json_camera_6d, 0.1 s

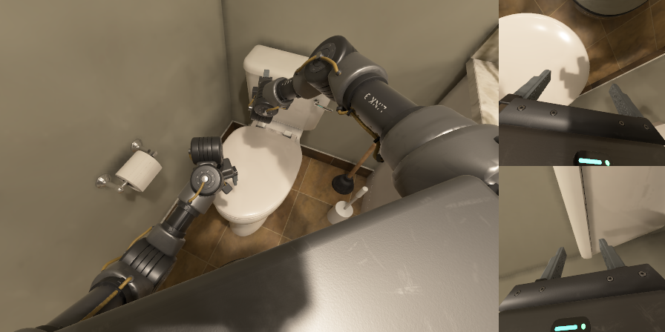R 66 -341 854, 11 -75 65, -2 65 76, 62. L -107 71 721, 0 53 85, -94 29 -18, 110. Camera 816, 0 -53 -85
{"right": {"position": [0.066, -0.341, 0.854], "rotation": [0.994, 0.097, -0.053, -0.023, 0.654, 0.756], "gripper": 0.062}, "left": {"position": [-0.107, 0.071, 0.721], "rotation": [0.339, 0.797, -0.501, -0.941, 0.286, -0.181], "gripper": 0.110}}

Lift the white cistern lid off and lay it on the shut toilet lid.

{"right": {"position": [0.065, -0.341, 0.855], "rotation": [0.996, 0.076, -0.051, -0.010, 0.646, 0.763], "gripper": 0.062}, "left": {"position": [-0.107, 0.071, 0.721], "rotation": [0.338, 0.797, -0.500, -0.941, 0.286, -0.180], "gripper": 0.110}}
